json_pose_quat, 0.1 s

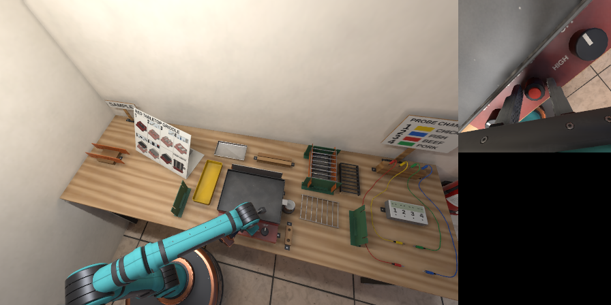R 430 -358 928, 0 0 -100, -43 -90 0, 39. Base. Camera 240 -417 1957, 46 24 -86, 35 -94 -7
{"arm": {"position": [0.430, -0.358, 0.928], "rotation": [0.002, -0.975, 0.223, 0.000], "gripper": 0.039}, "base": [0.000, 0.000, 0.000]}

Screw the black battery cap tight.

{"arm": {"position": [0.430, -0.358, 0.929], "rotation": [0.003, -0.974, 0.225, 0.000], "gripper": 0.047}}
